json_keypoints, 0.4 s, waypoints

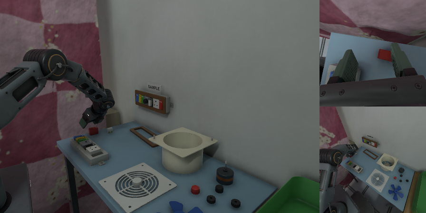R 458 440 876, -31 62 -72, 90 44 -1, 62. Base. Camera 207 -607 1242, 52 81 -27, 84 -55 -1
{"arm": {"points": [495.6, 365.5, 962.2, 421.2, 422.1, 876.4, 495.2, 458.0, 875.3]}, "base": [0.0, 0.0, 0.000]}

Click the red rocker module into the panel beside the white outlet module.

{"arm": {"points": [492.9, 369.1, 950.7, 442.6, 455.8, 873.0, 524.6, 463.5, 872.0]}}
